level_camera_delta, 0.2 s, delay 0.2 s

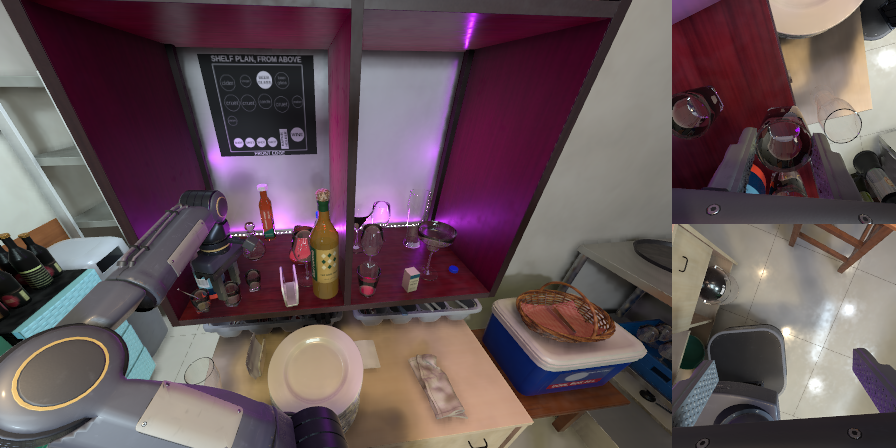R 451 335 -124, 15 99 9, 54 0 -84, 110. L -267 433 436, 1 100 0, -24 0 -97, 43. Base. Head 58 30. Camera 840, 0 50 87, 100 0 0

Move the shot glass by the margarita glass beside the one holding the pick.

R500500500500500500500 L473526515500497500491 B500500500 E500500
